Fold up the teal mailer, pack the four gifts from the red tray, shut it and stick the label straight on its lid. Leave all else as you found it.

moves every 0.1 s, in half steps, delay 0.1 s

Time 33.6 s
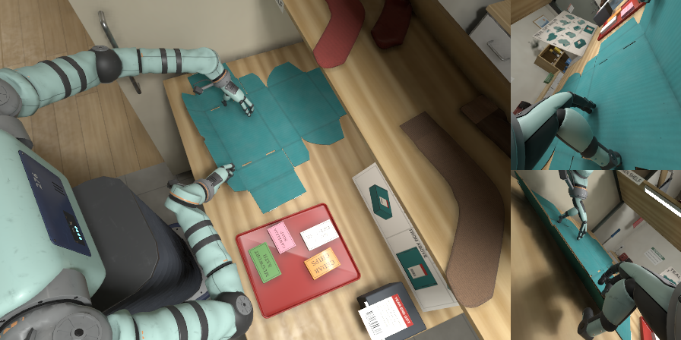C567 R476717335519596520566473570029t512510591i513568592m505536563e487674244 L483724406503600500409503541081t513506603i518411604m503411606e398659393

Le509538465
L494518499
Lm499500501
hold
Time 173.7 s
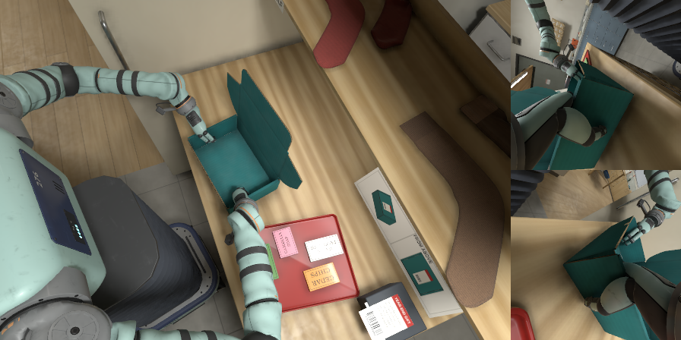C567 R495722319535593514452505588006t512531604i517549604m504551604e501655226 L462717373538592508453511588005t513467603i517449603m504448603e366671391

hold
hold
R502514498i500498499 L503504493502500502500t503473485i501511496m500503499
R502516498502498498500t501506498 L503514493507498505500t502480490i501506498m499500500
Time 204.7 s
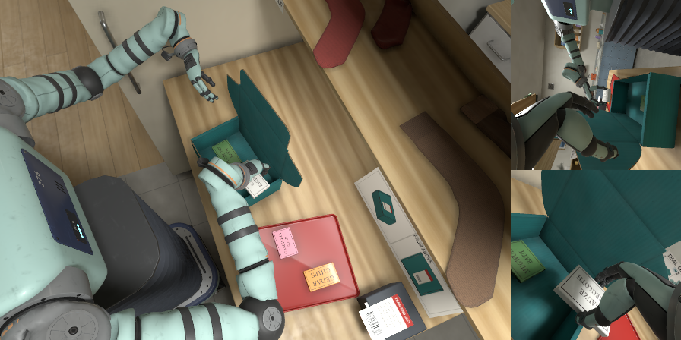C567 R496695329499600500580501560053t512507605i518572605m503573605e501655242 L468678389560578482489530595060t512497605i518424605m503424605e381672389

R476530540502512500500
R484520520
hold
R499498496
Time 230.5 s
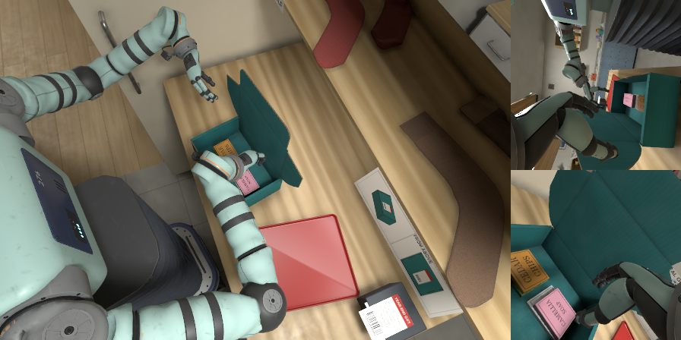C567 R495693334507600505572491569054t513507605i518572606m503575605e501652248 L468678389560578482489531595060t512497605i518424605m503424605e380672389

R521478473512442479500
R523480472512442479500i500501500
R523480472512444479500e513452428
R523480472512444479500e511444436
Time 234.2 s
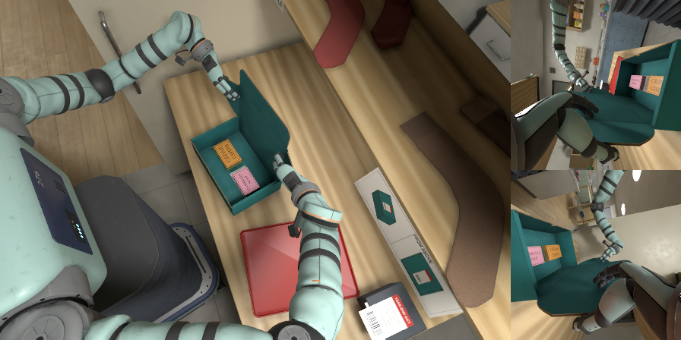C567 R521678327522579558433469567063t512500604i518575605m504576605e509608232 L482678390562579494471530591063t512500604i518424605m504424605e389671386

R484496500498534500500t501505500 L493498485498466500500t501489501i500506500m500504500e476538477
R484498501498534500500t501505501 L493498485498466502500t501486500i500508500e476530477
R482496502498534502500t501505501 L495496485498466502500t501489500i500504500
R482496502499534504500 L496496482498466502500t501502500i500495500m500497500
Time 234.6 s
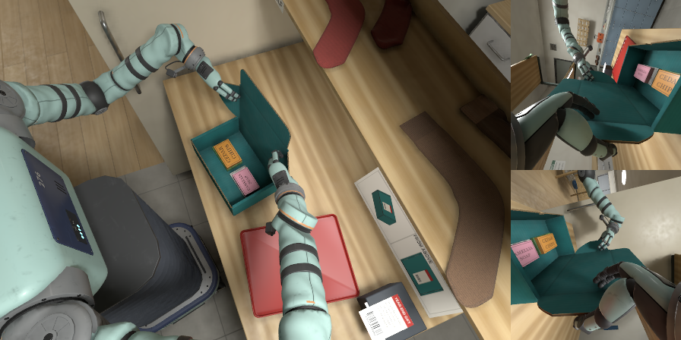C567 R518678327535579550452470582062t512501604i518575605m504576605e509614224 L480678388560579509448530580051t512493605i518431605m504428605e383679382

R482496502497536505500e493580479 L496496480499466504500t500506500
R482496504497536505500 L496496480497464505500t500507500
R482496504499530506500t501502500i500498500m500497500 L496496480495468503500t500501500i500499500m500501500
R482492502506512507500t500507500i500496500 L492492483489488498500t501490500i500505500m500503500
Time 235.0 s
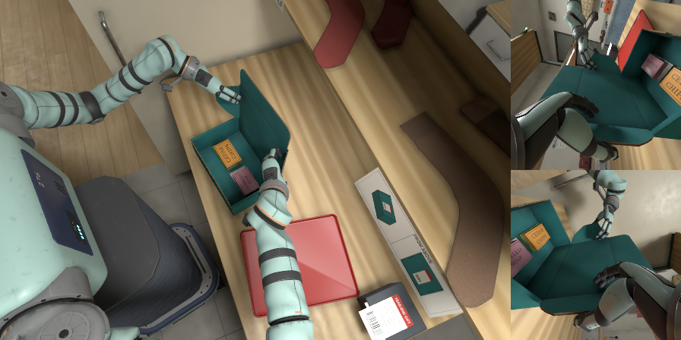C567 R515678327543582537476471592059t513504605i518575605m504576605e508629219 L480678384554581522429530563062t512499604i518425605m504425605e380683377

R480490500512492508500t501516500i500490500m500495500 L488492484485508495500t502479499i500512499m500507499
R479490498517484511500t502527497i500484499m500492499 L488490484484518491500t502469496i499519498m500510499
R481490498515482511500t502528495i500483498m500492499 L488490484486518491500t503470494i499518497m500510498
R482494500509488504500t502520495i500489498 L492494481493512495500t500505501i500497501m500502501
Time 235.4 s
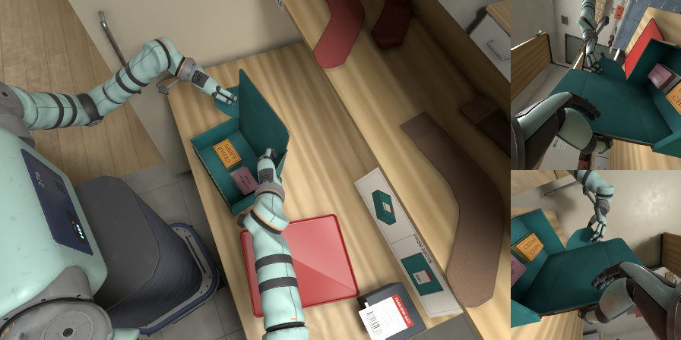C567 R511677328535581547474461588035t513519604i518563605m504569605e507632216 L478676381558581510434540563031t512480604i517439604m504433604e378684375

R479498505502494500500t500491501i500505501m500497501 L495498479500506498500t500512502i501493502m500501501
R477500509500496498500t500484502 L497502478502504500500t500516502e506506489
R479500509500496498500i500505501m500497501 L497502478502506502500t502502500i500501500m500502500
R482500510497492495500m500497500 L500502480504508501500t502494500m500501500
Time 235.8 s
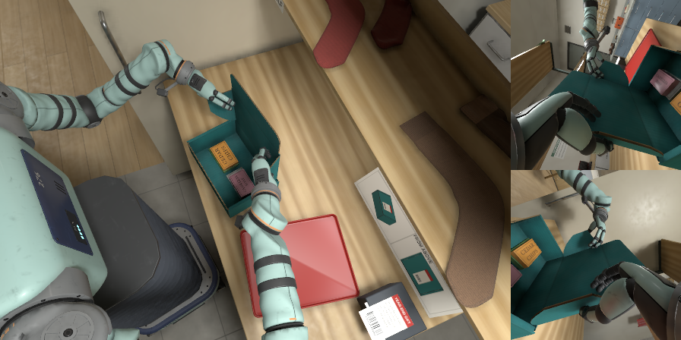C567 R507677329532580550469459586038t512513604i518563605m504565605e506633216 L477677376559580506438541566042t510490605i518436606m504435605e377685374

R484502512494488493500i500497500 L502502481508510500500t503483498i500508498m500502499
R484502512494488493500t502506500 L504502483510512500500t504472494i500514496m500506498
R488502509494488493500t503518498i500493499m500497499 L505502485509514502500t504470492i500515496m500507498
R493502504497492495500t504530494i500486496m500493498 L500500490506510501500t504468488i499516495m500509498
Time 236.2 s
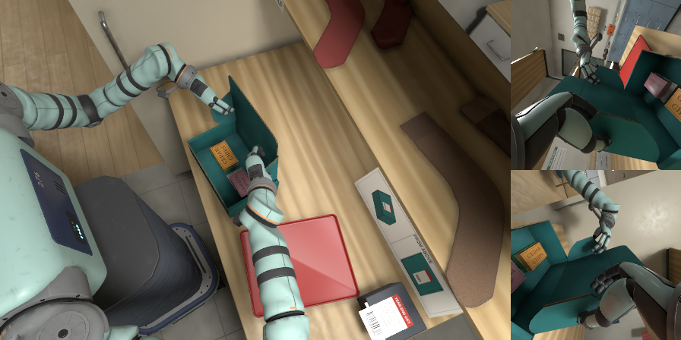C567 R504677331532581550460464584040t511509604i518561605m504562605e508630220 L478678373559580506443536574022t512477603i518447603m504439604e378685375

R498500498500496498500t505540487i499479492m500489496 L497496497t503475488i499512495m500507498
R497498495t505533487i499483493 L496496499502502500500t502480490i500512495m500509498
R499498494500498498500t503523490i500488496m500490498 L494498501t502481491i500515494m500508498
R499498494t502519491i500487495m500492499 Lt503480490i500517493
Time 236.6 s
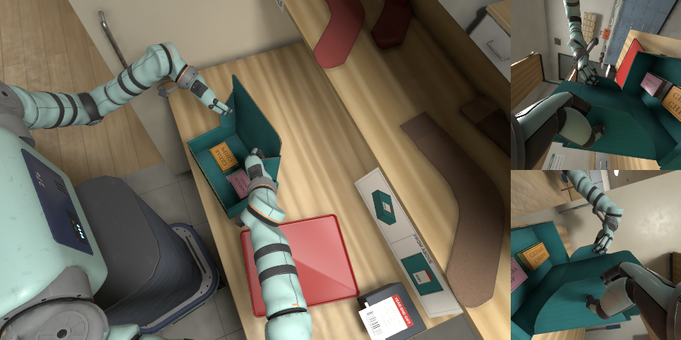C567 R504678331532581550457465584003t514534600i516547601m504552601e508628221 L478678373559580506445534576000t514463599i518452602m504449602e379684376

R499498496500496498500t502520491i500484494m500493499 L497498503502502500500t503479489i499518492m500505499
R500500498t502522489i499482492m500494499 L497500503t503478488i500520491m500505499
R500500498t503523488i500481491m500494499 L497500505502502502500t503478488i500521490m500506499
R501500496498498500500t503524487i500479490m500493498 L497502505t503477487i500522489m500506498
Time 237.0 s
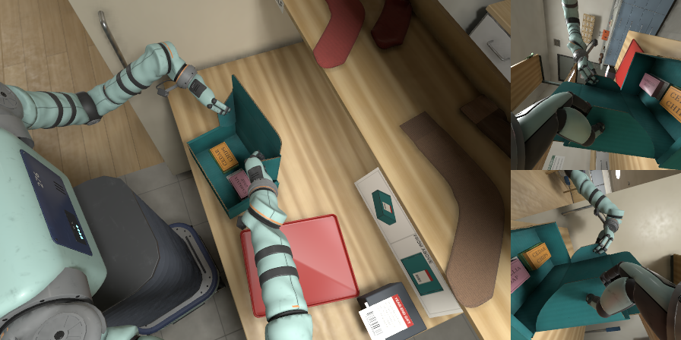C567 R504678330532580550455466583000t514536601i517546603m503546602e508626221 L477678373559580506446534577000t514462600i517453603m503452602e378684376

R501502496498498498500m501492497 L499502504502502500500i499522488m501507497
R502502498500498498500t502525486i498478488 L497504507502504500500i499522488m501507497
R503504497500498498500i499478488m501492496
hold
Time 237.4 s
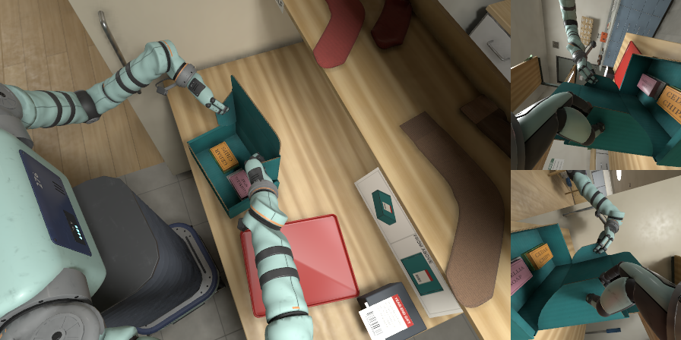C567 R504678329532580550454467582000t514536601i517545603m504545603e508625221 L476678374560580506448533579000t514462601i518453604m504452602e378683377

R502502500
L500502502
hold
R500502500 L498502502502500500500
R497506495504500491500 L492506500507500492500
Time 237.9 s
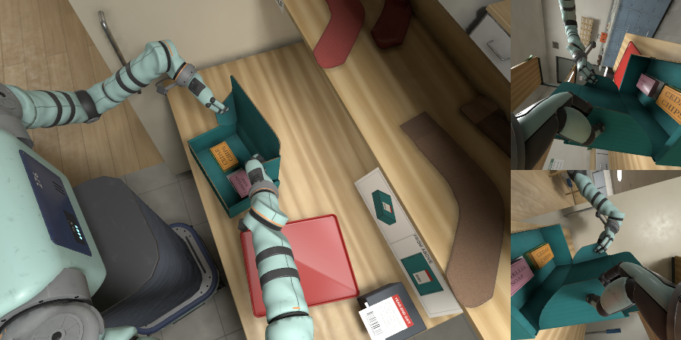C567 R504678329532580550453467582000t514536601i517545604m504545603e508624221 L476678374560580506448533579000t514462601i517453604m504453603e377683377

R491510488509498484500 L485510497511498485500
R484514483511500483500 L480514492511498483500e473530459
R480518484509500486500 L479518488509500486500e472528457
R480522484507500486500 L479522488508500488500
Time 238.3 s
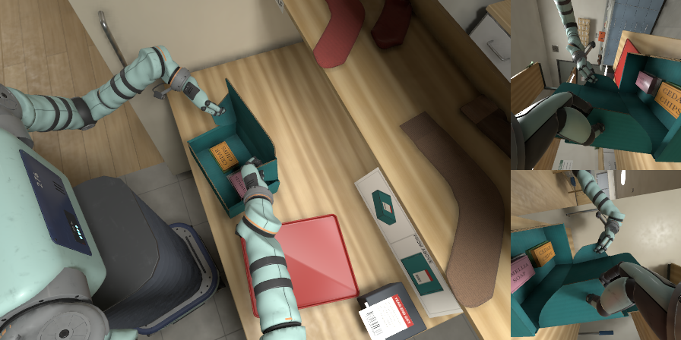C567 R502680327539574555450467580000t513536601i517545604m504545603e506633215 L473680373567574511451533581000t513462601i517454603m504452603e373687372

R481524486507502486500 L479524488508498490500
R481524488508502488500 L479526488508498490500
R481526490508500488500 L481526490508500488500
R481526490508500488500 L481528490508500488500
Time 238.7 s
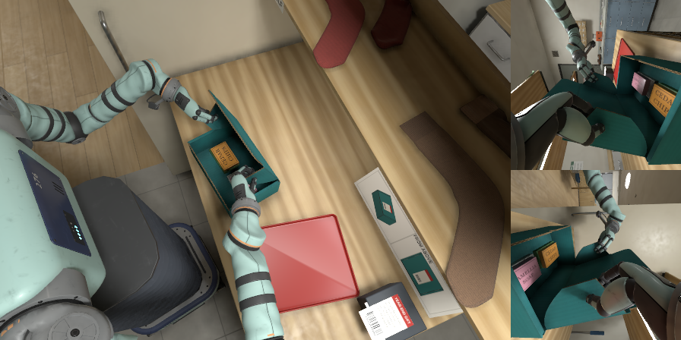C567 R497684323546567558447468578000t513535602i517544603m504545603e501645210 L468684370573567515453532582000t513463601i517454603m504452603e366692364

R481528490506500489500 L481530490508500490500
R481528490506500489500 L484530491506500490500
R484530491508500488500 L486530493506500490500e480512455
R486530493508500488500 L486532493508500490500e483512452
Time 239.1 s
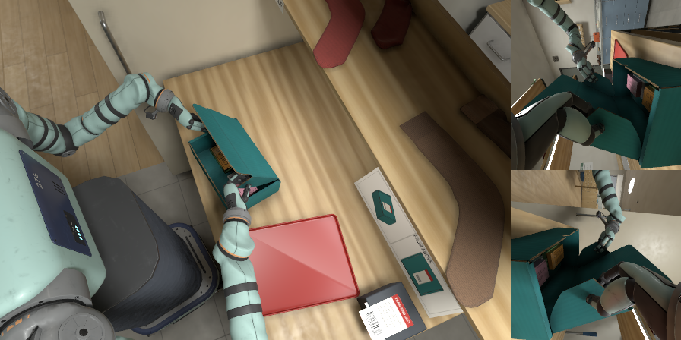C567 R493689321551560562444469577000t513535602i517544604m504545603e495656206 L464689368578559518456532584000t513463601i517454603m504452603e359694355

R486530493506500489500 L488532492508500488500
R488532492506500489500 L488532492508500488500
R490530494506500490500t505525486m500491496 L490532494506500490500t504482491i499517492m500506497e479500478
R493518497505500495500 L493520497503500495500t501494498i500506498m500502499
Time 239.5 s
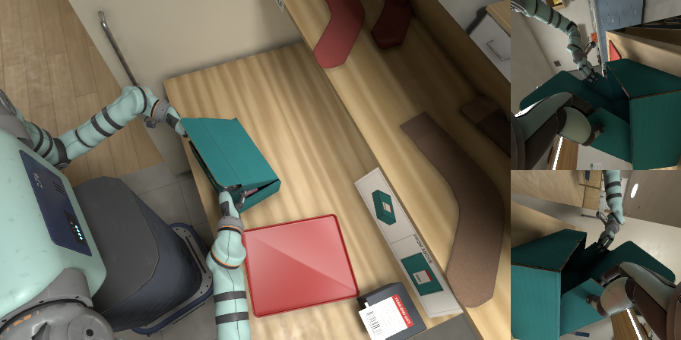C567 R491696319556551565441470575000t512535602i517544604m504545603e486666202 L462696366584551522459531586000t513463601i517454604m504452603e355696345

Lt500501500i500499500m500499500
Li500498500
Lt500501499m500498500
R500500500 Lt500502500i500498500m500498500
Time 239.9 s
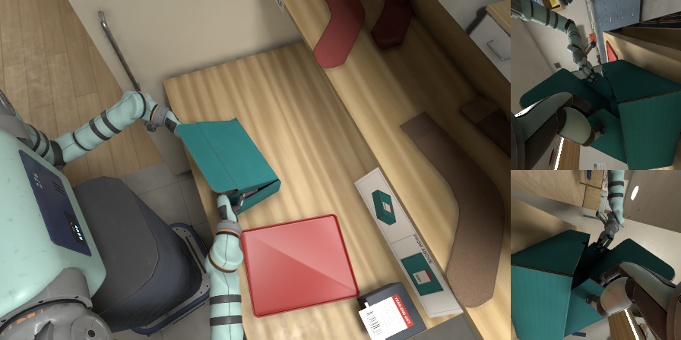C567 R490698319557548566440469574000t513535602i517544604m504545603e483670201 L461698366585548522460531586001t512465602i518452604m504451603e353696344

Lt500508501i500494500m500494501
L500498500t501516503i500488501m500489502
Lt501519503m499491502
Lt501518502i500492501m499494501
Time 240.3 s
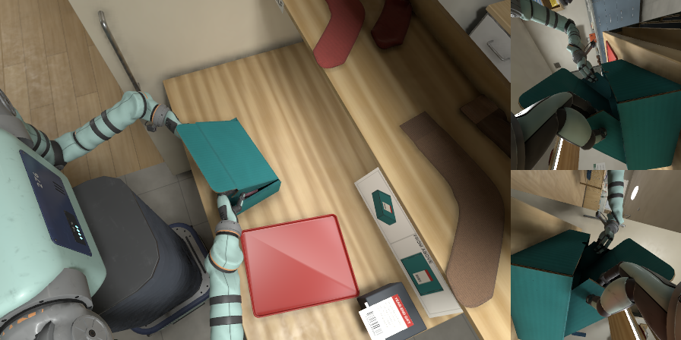C567 R490698319557548566440469574000t513535602i517544604m505545603e482670201 L461699366585549522460530586014t512472603i518447604m504445604e354696344

Lt500507501m499497501
Lt500499500
L496496499m500499500
L484488491
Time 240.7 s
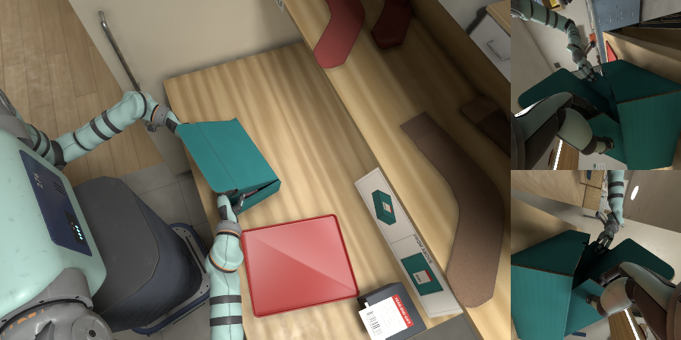C567 R490698319557548566440469574000t513535602i517544604m505545603e482670201 L461699366585549522460530586034t513486605i518439605m503439605e354696344

L471480482
L465474479
Rt506525486i499479487m500491494 L463476481t500503500i500497500m500497500
L464478496499498504500t500508500i500491500m500491500
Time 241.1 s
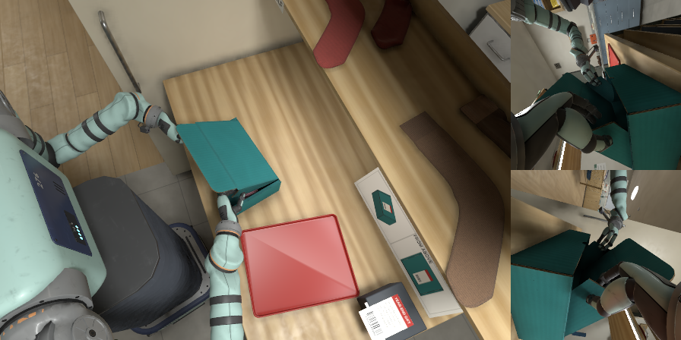C567 R490698319557548566440469574000t513535602i517544604m505545603e482670201 L456695362584549522460530586032t513483604i518439605m504439605e348695342

L466480512498494509500t500509500i500491500m500491500
L465486534497488515500e478490521
L469490554496484521500t500501500i500499500m500499500e485488536
L478490556493484526500t500505500i500496500m500496500e495486550
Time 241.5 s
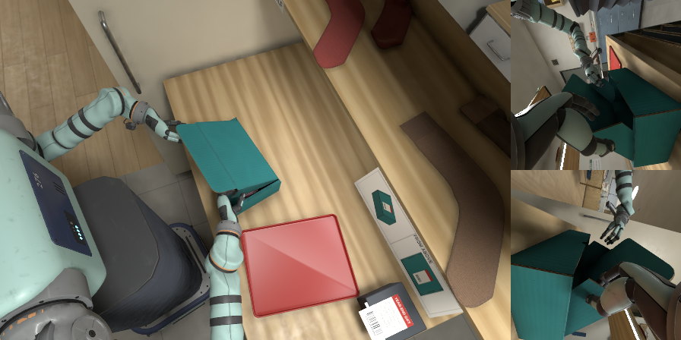C567 R490698319557548566440469574000t513535602i517544603m506545603e483670201 L448692365580555526453528584048t513491604i518430605m503430605e342693344

L491486551493482526500t500510500i500490500m500490500
L509482541496482528500t500515500i500485500m500485500
L525478529496482528500t500516499i500484499m500484500
L538476522494480528500
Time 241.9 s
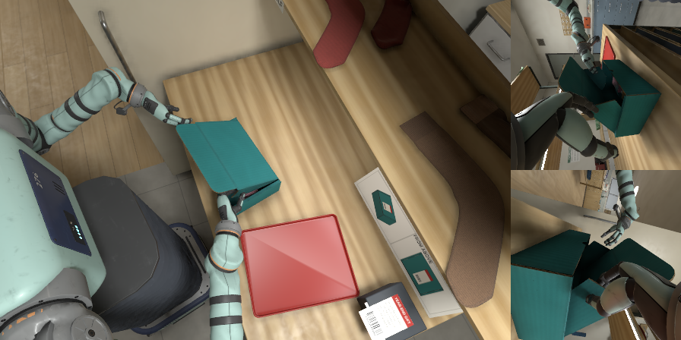C567 R490698319557548566440469574000t513535602i517544603m506545603e482670201 L445690376563570532438521576066t513500605i518421606m503421605e344690357

L547476516494478530500e579486569
L549474516494478530500e586480565
Rt507525487m498490495 L549474516494480528500e588470565
L548476514494480528500e587462559
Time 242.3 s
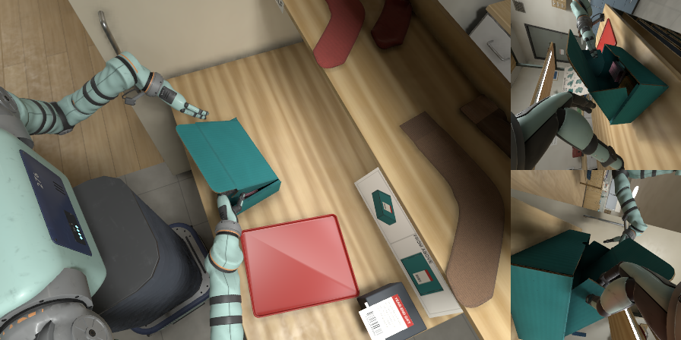C567 R490698319557548566440469574000t513535602i517544603m506545603e482670201 L454685381540584538424508564081t513510603i518411604m503411605e360687372

L549480508492480528500e589460550
L551484499494480528500e590458537
L554492492494480528500e589460523
L555498482494480528500e588464511
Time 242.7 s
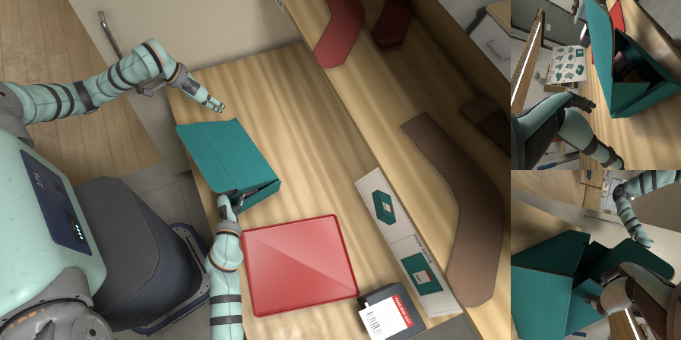C567 R490698319557549566440469574000t514535602i517544603m505545603e483670201 L465682383515591538415492552081t513510603i518411604m503411605e379678383

L556506473494480528500e588466499
L558514467494480528500e587470487
L559518462494480528500e587470477
L559520460494482528500e585470469
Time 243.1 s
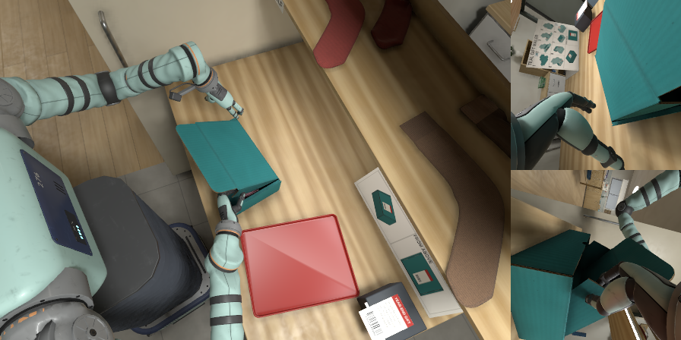C567 R490698319557549566440469574000t514535602i517544603m505545603e482670201 L477684378488593534411475539081t513510603i518411604m503411605e399670383

L561520460493482526500
L561522460493480526500
L557524461495480526500
L548528465496484521500
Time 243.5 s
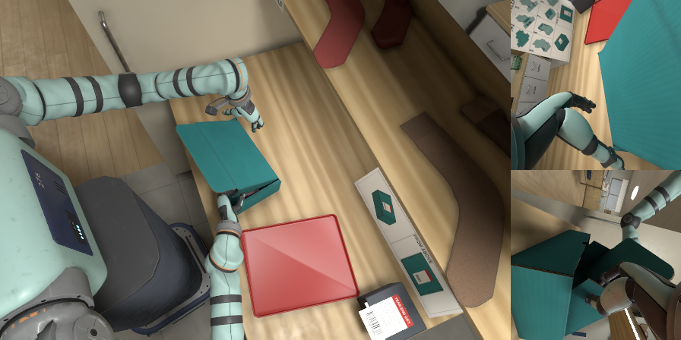C567 R490698319557549566440469574000t514535602i517544603m505545603e483670201 L490689369463589526414457527081t513510603i518411604m503411605e418662375

L534532468495490515500
L519538473497494507500
L508538480
L500524490
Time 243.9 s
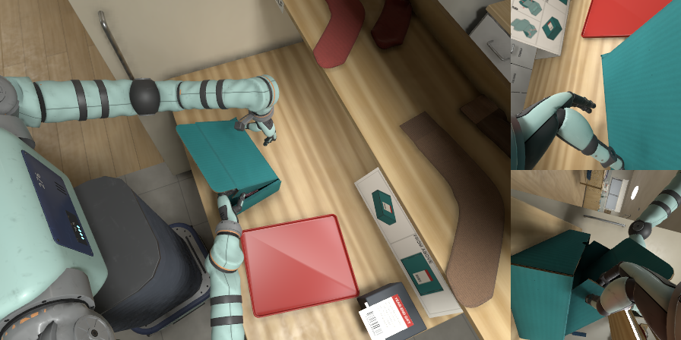C567 R490698318557549566440469574000t514535602i517544603m505545603e483670201 L498696362449584520418446520081t513510603i518411604m503411605e430656366

L497508497
hold
hold
hold
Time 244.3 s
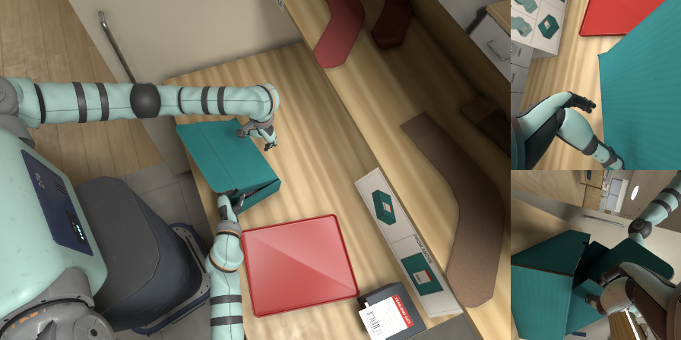C567 R490698319557549566440469574000t514535602i517544603m505545603e483670201 L498700361450584520418447520081t513510603i518411604m503411605e429657364

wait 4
L492502500504506499500
Rt506519491i499483491m499491495 L487508497507512496500
Rt502507497i500494497m499497498 L487510495507514496500
R496496501t500499500i500501500m500501500 L487508495507514496500
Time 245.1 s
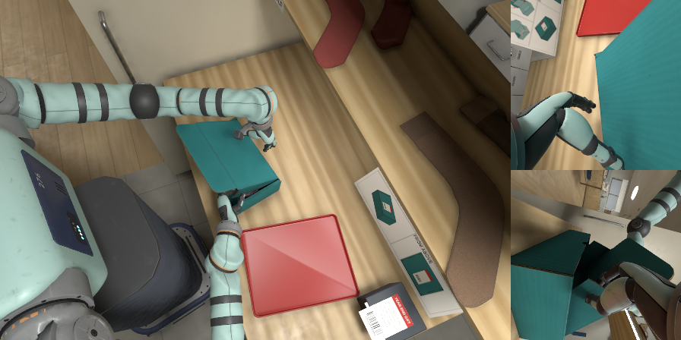C567 R490698319557549566440469574000t514535602i517544603m505545603e483670201 L497701361452584525418447522081t513510603i518411604m503411605e428659365

R484488493t500499500 L491504496
R470480484t500499500i500502500m501502500 L496500499502502500500
R463476480t501499500i500502500m501502500
R462474478t500497502i500502502m498503502
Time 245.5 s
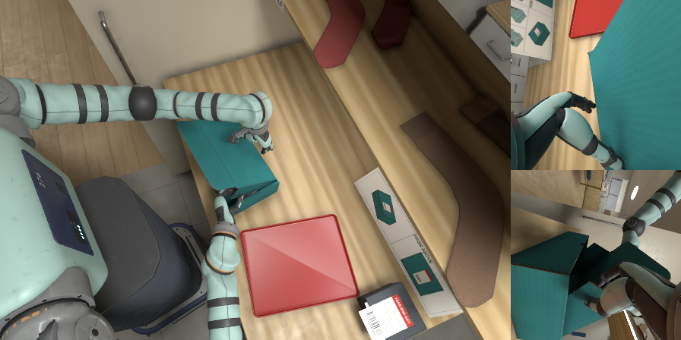C567 R487697317557549566440469574002t513531603i517545604m505547603e482669199 L496703360455584531419447526081t513511603i518411604m503411605e426661365

R470476474495500503500t500496502i500500502m498504502
R483482469489500506500i500498501
R500488461483502514500t500499500i500495500 L496498501
R513492456478502519500t501509497i500495498m500497499 L496498501500498498500
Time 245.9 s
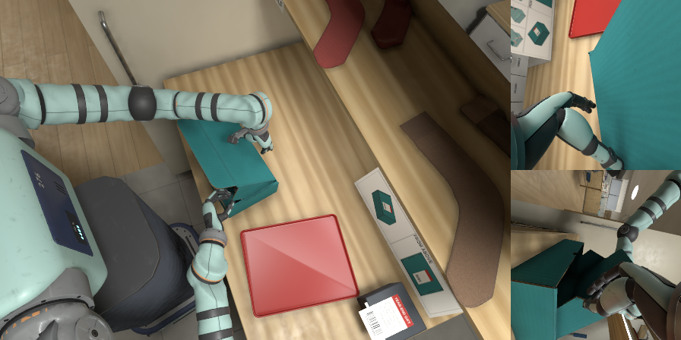C567 R482692311556553564441471576008t513527605i517547606m504551605e483664194 L496703360455584531419447526081t512511603i518411604m503411605e426661365

R513494458474500520500t502523491i499487494m500492497 L494500501490492494500
R505494466472500521500t500505500i500498500m500495500 L492502502483486487500
R490490482471502519500m500497501 L489506505480484484500t503498501e466520524
R474488495469502517500t500499502m500498501 L487508505481486480500
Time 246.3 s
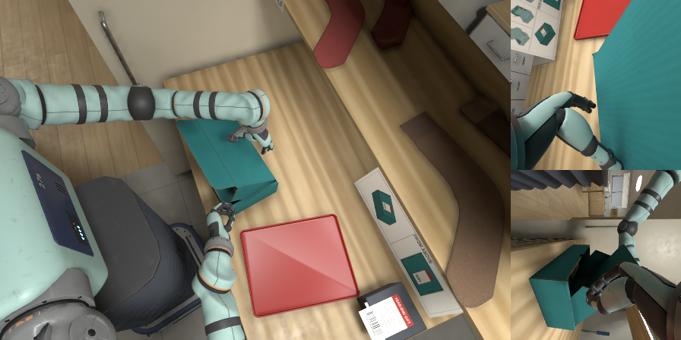C567 R484692301547572552446477581000t512536602i517543605m504545604e492647191 L496703360457587523416452524081t510513602i518411604m503411605e424663367

R463488508469500517500t500503501m500496501 L484510503482488475500t504496502
R454488516469500517500t501510497i499492497m500497499 L486512503484492473500t503493502
R451488521471500517500t503524488i498483492m500492496 L489514505489496470500t503492503
R452490525475500516500t503522490i499485493 L489514505494500471500t502492503
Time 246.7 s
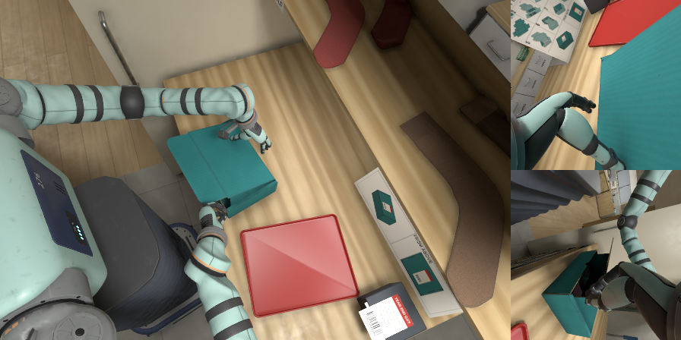C567 R477691301538587533449490585000t512535605i517543606m503543605e500638202 L494705359471595508407470522081t513515602i518411604m503411605e415669371

R451498537480500513500t504519491 L492508502496500480500t500491503
R453506547485500507500t503509496i499493497m501497499e519518594 Lt499491503
R453512557t502500500i501499500m501500501 Lt498492502
R455518565498498502500t502499500i502499500 Lt498491502
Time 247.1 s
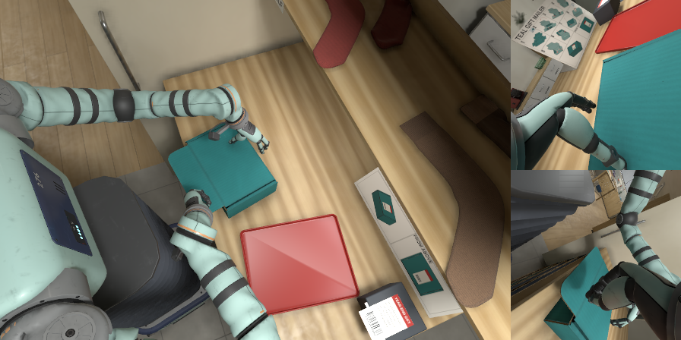C567 R466691308530594519450499586000t510539603i517541605m502542605e506640221 L494706360484598506404483522081t515512603i518411604m503411605e408674372

R453520568i501499500 Lt497491502
R457518563t501501499m500499499 L498502500
R474510539t501501499 Lt497491502
R490502512t501502499 Lt496491502
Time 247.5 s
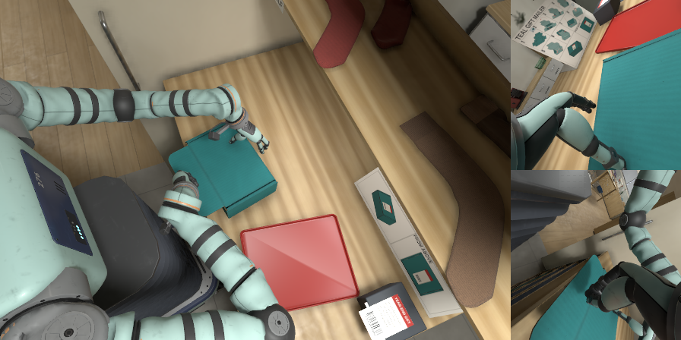C567 R456696323529594518449499586000t511536603i519542605m503542605e504649240 L494706360484599505404483522081t515511603i518411604m503411605e408674372

hold
hold
Lt496491502
hold
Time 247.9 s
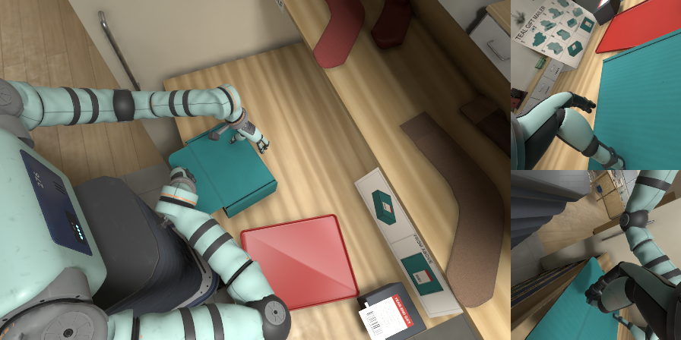C567 R455696324529594518449499586000t511536603i519542605m503542605e503650242 L494706360484599505404483522081t514511603i518411604m503411605e408674372

Lt497491501
Lt496492501
Lt496493501
Lt496496500
hold
Lt497497500
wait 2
Lt498496500
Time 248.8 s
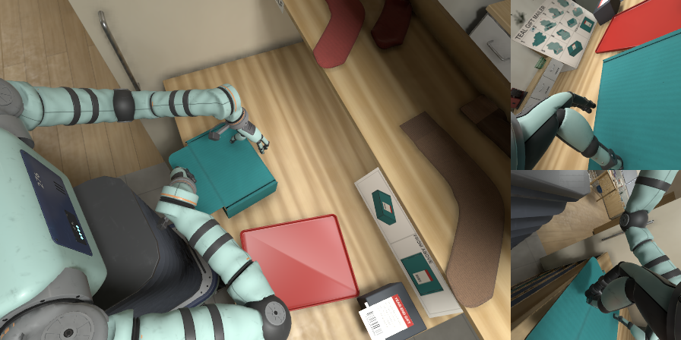C567 R455696324529594518449499586000t511536603i519542605m503542605e503650242 L494706360484598505404483522081t512509603i518411604m503411605e408674372

hold
hold
hold
Lt498496501
Lt499496501
Ri500498500 L498502500
Lt499495501
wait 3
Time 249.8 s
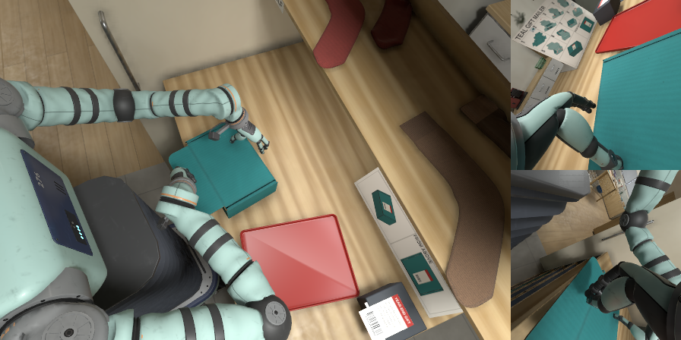C567 R455696324529594518449499586000t511536603i519542605m503542605e503650242 L494706360484599505404483522081t512509603i518411604m503411605e408674372

hold
Lt499496501
hold
Lt500496501
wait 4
R494506499t501503500 L492500500499500504500
R487516499500502500500 L487498497500500508500
R485518497 L487500497500502500500
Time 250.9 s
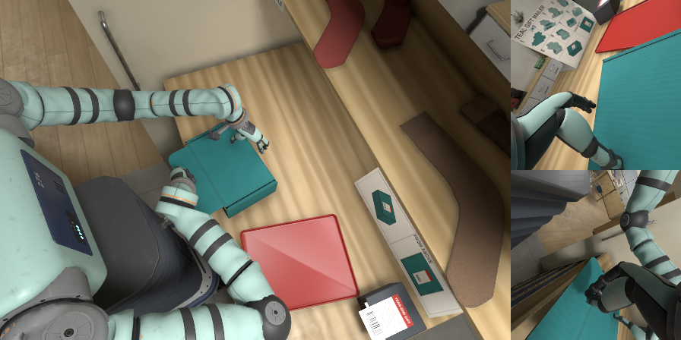C567 R455697324529594518449499586000t511536603i519542605m503542605e503651242 L493706360482598505404481522081t512508603i518411604m503411605e408674372

R485516495i499498499 L487502497500502492500t501499500
R489510496t501502499 L489502498498500492500t502499500
L492504500499500496500
Lt504500500
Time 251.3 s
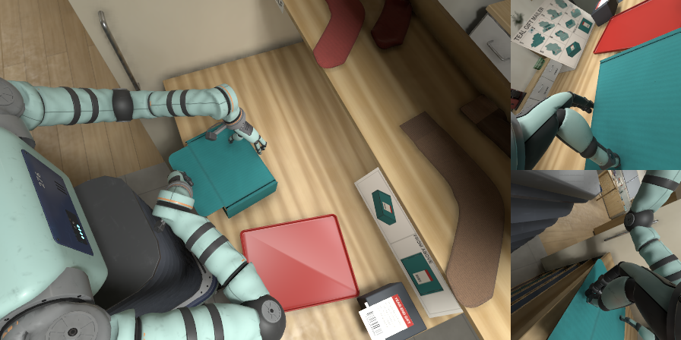C567 R453701324529594518450499586000t511537604i519542605m503543605e501655242 L491706359483598505404483523081t510506603i518411604m503411605e406675373

Lt504500500
Lt505500500
hold
Lt505500501
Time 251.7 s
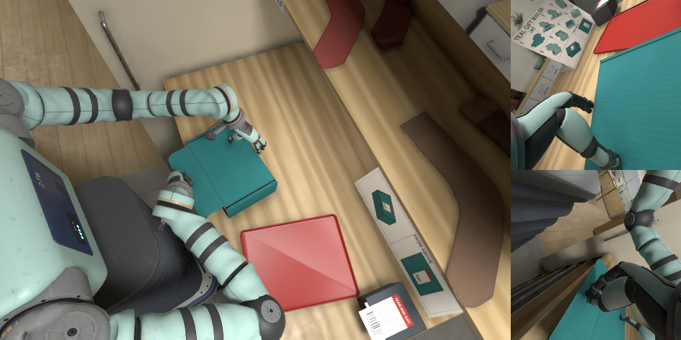C567 R453701324529594518450499586000t511537603i519542605m503543605e501655242 L491706359483598506404482523081t511506603i518411604m503411605e406675373

hold
Lt505500501
Lt505499500
R498508498
R495522497 Lt505499500
R493526497 L495504497
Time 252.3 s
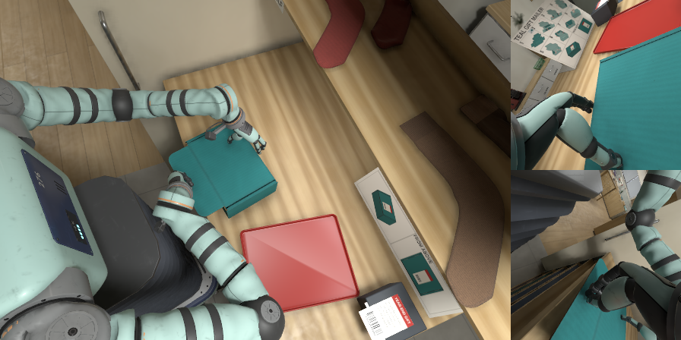C567 R453702324529594518450499586000t511537603i519542605m503543605e500656241 L491706360483598506404482523081t513507603i518411604m503411605e406675373

R495526497i500498500
R495528497t501502499
R495528497 Lt506499501
R498528498t501502499
